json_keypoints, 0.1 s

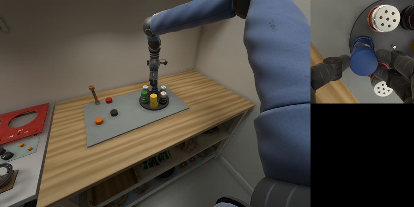R 890 -260 986, -1 0 -100, -91 42 1, 36, tips 0 -29 175, 15 29 177, -15 29 177. Base. Camera 139 -31 1434, 73 -23 -64, -30 -95 0
{"arm": {"points": [890.3, -260.8, 1106.1, 914.9, -271.8, 985.9, 864.4, -248.6, 986.2], "thumb": [0.0, -28.9, 175.4], "index": [15.2, 29.2, 177.1], "middle": [-15.2, 29.2, 177.3]}, "base": [0.0, 0.0, 0.000]}

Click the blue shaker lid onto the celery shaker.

{"arm": {"points": [889.6, -261.3, 1092.3, 907.5, -269.2, 972.2, 870.4, -252.2, 972.5], "thumb": [0.0, -7.0, 167.3], "index": [15.2, 11.1, 171.9], "middle": [-15.2, 11.1, 172.1]}}
